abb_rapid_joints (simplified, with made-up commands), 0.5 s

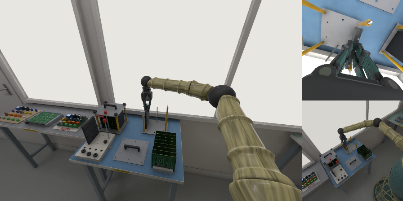R joints 102 33 76 75 102 86 -115, 907 -200 1050, -1 0 -100, 43 90 0, 12. Torso joints 679. Base. Camera 139 -25 1554, 85 -23 -48, -26 -97 0
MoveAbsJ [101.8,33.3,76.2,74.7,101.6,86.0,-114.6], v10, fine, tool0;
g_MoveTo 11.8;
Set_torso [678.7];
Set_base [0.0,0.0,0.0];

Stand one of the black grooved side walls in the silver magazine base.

MoveAbsJ [101.3,33.1,75.9,74.3,101.7,86.0,-114.8], v20, fine, tool0;
g_MoveTo 0.2;
